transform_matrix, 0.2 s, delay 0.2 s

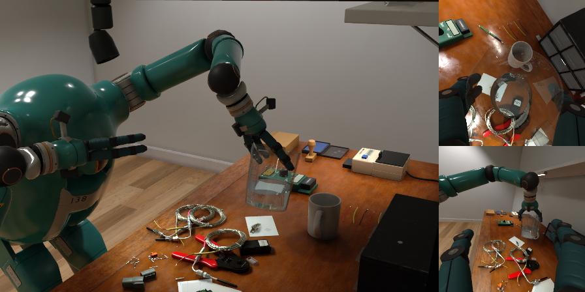R 403 -157 1055, 28 96 -7, 94 -26 22, 126, tips 0 -75 146, 12 74 147, -12 74 147. L 622 137 955, 40 30 -87, 80 -57 17, 113, tips 0 71 145, 12 -59 148, -12 -58 148. Camera 1076 -883 1402, -48 81 -35, 86 51 -1
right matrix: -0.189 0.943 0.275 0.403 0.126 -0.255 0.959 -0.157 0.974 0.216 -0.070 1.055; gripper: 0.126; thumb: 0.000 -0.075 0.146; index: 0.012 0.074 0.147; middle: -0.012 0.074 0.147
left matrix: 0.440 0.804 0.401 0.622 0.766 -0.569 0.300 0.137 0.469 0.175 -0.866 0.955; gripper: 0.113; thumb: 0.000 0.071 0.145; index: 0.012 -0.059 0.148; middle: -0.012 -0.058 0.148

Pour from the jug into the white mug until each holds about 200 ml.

right matrix: -0.190 0.943 0.275 0.402 0.125 -0.254 0.959 -0.157 0.974 0.216 -0.070 1.055
left matrix: 0.448 0.802 0.395 0.674 0.854 -0.515 0.075 0.122 0.263 0.303 -0.916 0.949; gripper: 0.098; thumb: 0.000 0.052 0.150; index: 0.012 -0.035 0.149; middle: -0.012 -0.028 0.147
